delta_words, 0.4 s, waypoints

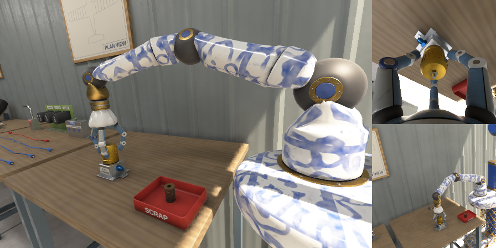R -295 226 591, 0 100 -1, 95 0 -32, 63, tips 0 -40 147, 34 20 147, -34 20 147. Base. Camera 1171, -2 25 97, 100 8 0

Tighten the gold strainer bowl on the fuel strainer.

R right 0 ccw 2 close 3t500503500i498499500m502499500 B500500500
